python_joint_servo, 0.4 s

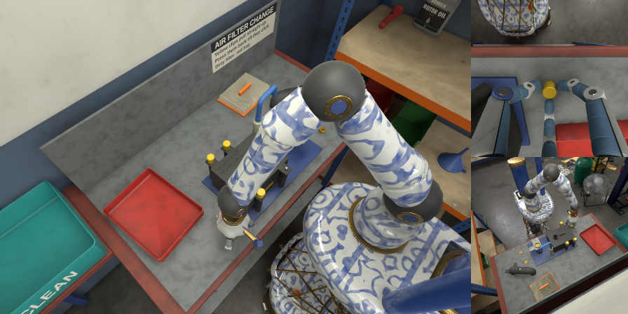R joints -22 39 23 121 -37 27 15, 350 257 860, 1 -1 -100, 50 87 0, 33, tips 0 -25 147, 21 12 147, -21 12 147. Torso joints 589. Base. Camera 160 459 1725, 36 -39 -85, -73 -69 1
arm.servo_j([-0.385, 0.689, 0.410, 2.112, -0.643, 0.463, 0.254])
arm.gripper.move(0.033)
arm.move_thumb(0.000, -0.025, 0.147)
arm.move_index(0.021, 0.012, 0.147)
arm.move_middle(-0.021, 0.012, 0.147)
torso.move(0.589)
base.move(0.000, 0.000, 0.000)

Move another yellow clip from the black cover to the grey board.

arm.servo_j([-0.252, 0.524, 0.553, 2.132, -0.505, 0.612, 0.121])
arm.gripper.move(0.034)
arm.move_index(0.021, 0.012, 0.146)
